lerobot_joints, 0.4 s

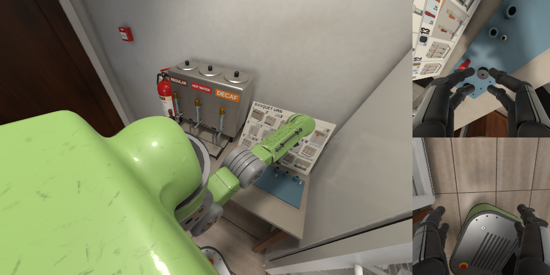R joints 0 -33 45 29 154 50 -31, 224 -234 436, -3 -15 -99, -89 -45 9, 126, tips 18 -74 147, 18 74 147, -18 74 147, -18 -74 147. L joints 5 18 78 1 34 -127 103, 579 288 886, -9 18 -98, -43 -89 -12, 24, tips 19 20 146, 18 -20 146, -18 -20 147, -18 20 147. Torso joints 650. Base. Head 58 46. Camera 75 69 1499, 37 59 -72, 85 -53 0
{"right_j1.pos": -0.1, "right_j2.pos": -33.3, "right_j3.pos": 45.4, "right_j4.pos": 28.5, "right_j5.pos": 154.3, "right_j6.pos": 50.1, "right_j7.pos": -30.8, "right_grip.pos": 100, "right_thumb_x.pos": 18.4, "right_thumb_y.pos": -73.9, "right_thumb_z.pos": 146.6, "right_index_x.pos": 18.4, "right_index_y.pos": 73.8, "right_index_z.pos": 146.7, "right_middle_x.pos": -18.4, "right_middle_y.pos": 73.8, "right_middle_z.pos": 146.7, "right_ring_x.pos": -18.4, "right_ring_y.pos": -73.7, "right_ring_z.pos": 146.7, "left_j1.pos": 4.9, "left_j2.pos": 17.6, "left_j3.pos": 78.3, "left_j4.pos": 1.4, "left_j5.pos": 33.9, "left_j6.pos": -126.6, "left_j7.pos": 103.0, "left_grip.pos": 19, "left_thumb_x.pos": 18.7, "left_thumb_y.pos": 20.2, "left_thumb_z.pos": 146.3, "left_index_x.pos": 18.4, "left_index_y.pos": -19.5, "left_index_z.pos": 146.4, "left_middle_x.pos": -18.4, "left_middle_y.pos": -19.8, "left_middle_z.pos": 146.5, "left_ring_x.pos": -18.4, "left_ring_y.pos": 19.8, "left_ring_z.pos": 146.6, "t1.pos": 650.4, "forward.pos": 0.0, "left.pos": 0.0, "turn_left.pos": 0.0, "pan.pos": 58.3, "tilt.pos": 45.7}

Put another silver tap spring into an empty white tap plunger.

{"right_j1.pos": -0.1, "right_j2.pos": -33.3, "right_j3.pos": 45.4, "right_j4.pos": 28.5, "right_j5.pos": 154.3, "right_j6.pos": 50.1, "right_j7.pos": -30.8, "right_grip.pos": 100, "right_thumb_x.pos": 18.4, "right_thumb_y.pos": -73.8, "right_thumb_z.pos": 146.7, "right_index_x.pos": 18.4, "right_index_y.pos": 73.6, "right_index_z.pos": 146.7, "right_middle_x.pos": -18.4, "right_middle_y.pos": 73.6, "right_middle_z.pos": 146.7, "right_ring_x.pos": -18.4, "right_ring_y.pos": -73.6, "right_ring_z.pos": 146.7, "left_j1.pos": 4.3, "left_j2.pos": 24.5, "left_j3.pos": 68.1, "left_j4.pos": 0.8, "left_j5.pos": 38.9, "left_j6.pos": -125.7, "left_j7.pos": 121.6, "left_grip.pos": 19, "left_thumb_x.pos": 18.7, "left_thumb_y.pos": 20.2, "left_thumb_z.pos": 146.3, "left_index_x.pos": 18.4, "left_index_y.pos": -19.8, "left_index_z.pos": 146.4, "left_middle_x.pos": -18.4, "left_middle_y.pos": -20.0, "left_middle_z.pos": 146.6, "left_ring_x.pos": -18.4, "left_ring_y.pos": 20.1, "left_ring_z.pos": 146.7, "t1.pos": 650.5, "forward.pos": -0.1, "left.pos": 0.1, "turn_left.pos": 0.0, "pan.pos": 58.3, "tilt.pos": 45.7}
